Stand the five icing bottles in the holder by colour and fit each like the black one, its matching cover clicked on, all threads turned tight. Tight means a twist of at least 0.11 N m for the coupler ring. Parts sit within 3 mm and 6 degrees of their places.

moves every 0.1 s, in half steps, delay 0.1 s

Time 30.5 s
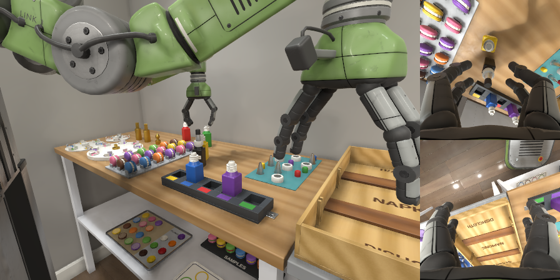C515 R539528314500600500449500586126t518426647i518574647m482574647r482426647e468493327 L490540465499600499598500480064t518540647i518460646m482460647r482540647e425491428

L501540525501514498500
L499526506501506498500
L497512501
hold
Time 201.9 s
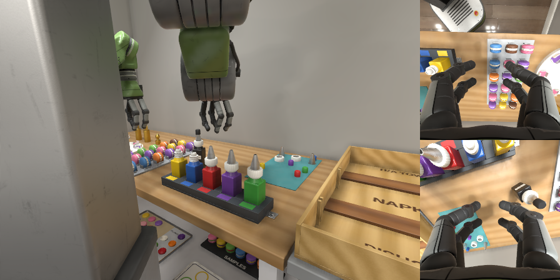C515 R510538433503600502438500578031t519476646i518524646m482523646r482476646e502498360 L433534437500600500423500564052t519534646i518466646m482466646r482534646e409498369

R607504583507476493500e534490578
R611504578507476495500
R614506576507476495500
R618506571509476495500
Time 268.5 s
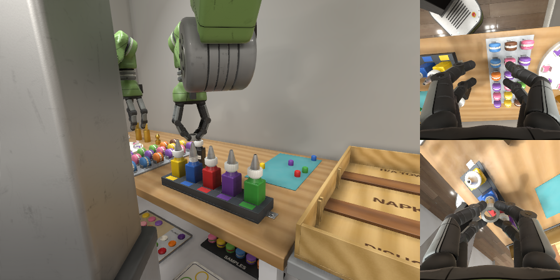C515 R487538405500600499596500529011t519488646i518515646m482514646r482487646e503494332 L432534438500600500430500572052t519534646i518466646m482466646r482534646e408496369

hold
hold
R502500498
Re499538506
Re499538506
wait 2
R499510496502484500500e502514498 Le500498500
R497522494502470500500
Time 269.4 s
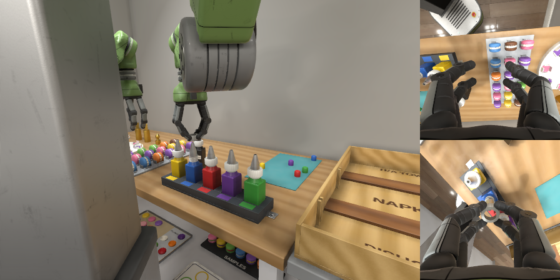C515 R487539405500600500595500532011t519488646i518515646m482514646r482487646e503494332 L432534438500600500430500572052t519534646i518466646m482466646r482534646e408496369

R497538494502468500500
R499548494500478500500i501486494m501485494r501514494
R499552496500488500500
R500542498
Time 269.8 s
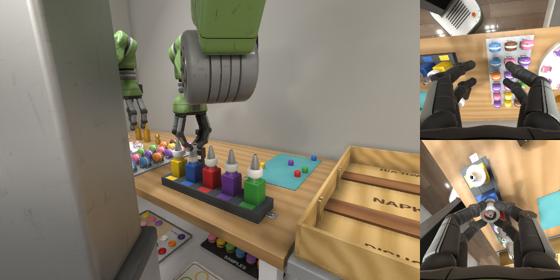C515 R487548404500600500588500548011t519488646i518515646m482514646r482487646e503499330 L432534437500600500430500572052t519534646i518466646m482466646r482534646e408496369

R500524498
R500510498
Ri501485494m501486495r501513495
Ri501485494m501486495r501513495
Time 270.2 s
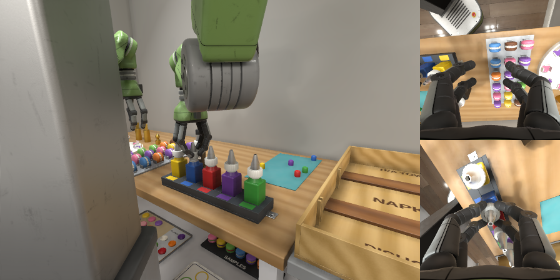C515 R487550404500600501588500548011t519488646i518515646m482513646r482487646e503500330 L432534437500600500430500572052t519534646i518466646m482466646r482534646e408496369

Ri501485494m501486495r501513495
Ri501485494m501486494r501513495
R499504496500504500500t499512494i501482492m501483492r501516493
R499504496500524500500t499519490i501472485m501473486r501525487
R499502496498550500500t499521489i501469483m501470484r501529485
R500502498498582500500i501469483m501471484r501528485
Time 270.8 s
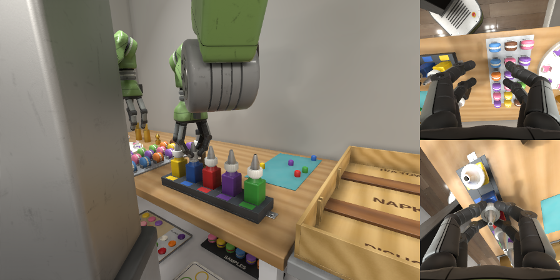C515 R487551404500600501592500538010t520489646i518515646m482512646r482488645e503501330 L432534437500600500430500572052t519534646i518466646m482466646r482534646e408496369

R498502498500608500500i501470484m501471485r501528485
R500502498500622500500i501470484m501472485r501528485
R500502498500626500500i501470484m501472485r501528485
R500502498498626500500t497521489i502470484m502472485r502528485
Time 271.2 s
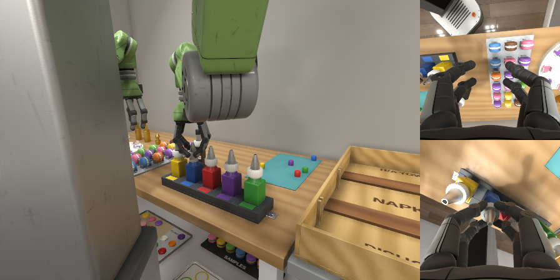C515 R487551404500600501594500465010t520489646i518515645m482511645r482489645e503506331 L432534437500600500430500572052t519534646i518466646m482466646r482534646e408496369

R500502498498626500500i502470483m502473485r502527485
R500502498500626500500i502470483m502473485r502527485
R500502498500626500500i502470483m502473485r502527485
R499502496498626500500i502470484m502473485r502527485e499510504
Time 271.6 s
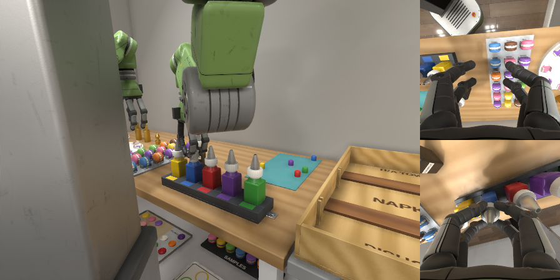C515 R487551405500600500532500405010t520489646i518515645m482511645r482489645e503511333 L432534438500600500430500572052t519534646i518466646m482466646r482534646e408496369

R499502496498626500500i502470484m502473485r502527485e500498502
R499502496498624500500i502470484m502473485r502527485
R499502496500624500500i502470484m502473485r502527485e500504500
R499502496500626500500i502470484m502473485r502527485e500500500
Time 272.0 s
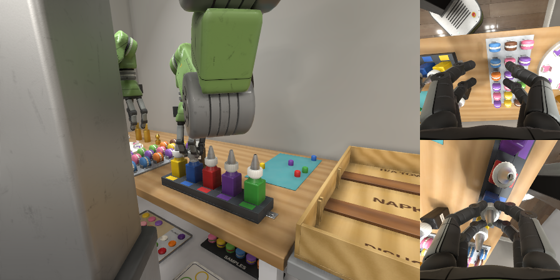C515 R487551405500600500448500415010t520489646i518515645m482511645r482489645e503511333 L432534438500600500430500572052t519534646i518466646m482466646r482534646e408496369

R499502496498626500500i502470484m502473485r502527485e500500500
R499502496498624500500i502470484m502473485r502527485e500502500
R499502496498624500500i502470484m502473485r502527485e500500498
R499502496500624502500i502470483m502473485r502527485e500500498
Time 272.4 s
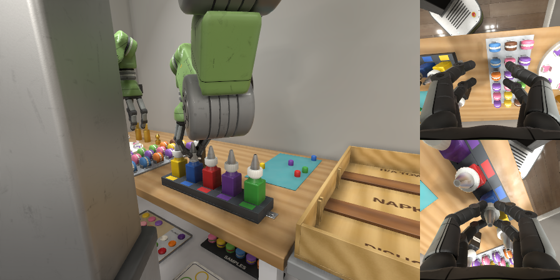C515 R487551405500600500401500487010t520489646i518515645m482511645r482489645e503511333 L432534438500600500430500572052t519534646i518466646m482466646r482534646e408496369

R499502496500624502500i502470483m502473485r502527485e500502498
R497502494498626502500i502470483m503473485r503527485e500502498
R497502496498624500500i503470483m503473485r503527485e500500498
R497502496500624500500i503470483m503473485r503527485e500500498
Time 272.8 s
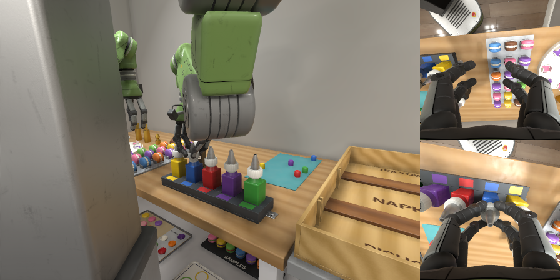C515 R487551405500600500427500568010t520489646i518515645m482511645r482489645e503511333 L433534438500600500430500572052t519534646i518466646m482466646r482534646e408496369

R497502496500624502500i503470483m503473485r503527485e500502498
R497502496500626502500i503470483m503473485r503527485e500504498
R497502496500626502500i503470483m503473485r503527485
R497502496500624502500i503470483m503473485r503527485
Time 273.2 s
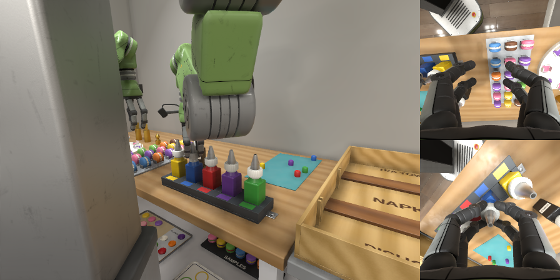C515 R487551404501600500506500600010t520489646i518515645m482511645r482489645e503512333 L433534437500600500430500572052t519534646i518466646m482466646r482534646e408496369

R498502498500616502500i503470483m503473485r503527485
R498502498500576502500i503470483m503473485r503527485
R498502498500532500500i503470483m503473485r503527485
Ri503470483m503473485r503527485
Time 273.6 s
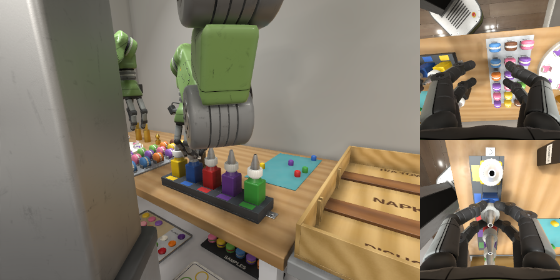C515 R487551404500600501566499575010t520489646i518515645m482511645r482489645e503515334 L432534437500600500430500572052t519534646i518466646m482466646r482534646e408496369

Ri503470483m503473485r503527485
Rt498516492i503476489m503479490r503521490
R498500498500498502500t499506498i501491497m501492497r501508497
R498498498t500499500i500501500m500501500r500499500
R498498498500496500500t500499500m500501500
